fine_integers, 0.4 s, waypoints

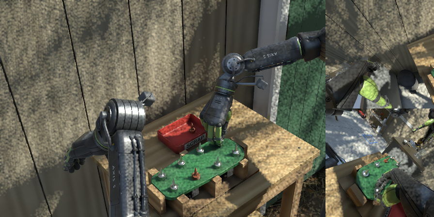R 449 -202 86, -1 1 -100, 1 100 1, 14, tips 16 32 124, 24 61 125, 6 61 124, -10 43 56, -22 42 51. L 549 203 258, 0 0 -100, -100 0 0, 96, tips 15 12 123, 21 -106 124, 4 -106 125, -13 -107 122, -28 -104 102. Base. Camera 32 691 918, 46 -67 -59, -85 -53 -6
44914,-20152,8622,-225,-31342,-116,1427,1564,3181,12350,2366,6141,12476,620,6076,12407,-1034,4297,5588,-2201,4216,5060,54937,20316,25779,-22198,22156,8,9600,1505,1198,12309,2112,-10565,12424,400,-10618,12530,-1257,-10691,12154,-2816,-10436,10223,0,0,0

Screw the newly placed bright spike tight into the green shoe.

44937,-19966,8747,6306,-30742,-49,2891,1502,2379,12388,2369,6822,12466,655,6887,12450,-1034,4197,5888,-2201,4116,5310,54947,20340,25766,-22198,22156,-4,9600,1505,1196,12309,2112,-10563,12425,400,-10616,12531,-1257,-10692,12153,-2816,-10435,10224,-9,-7,1
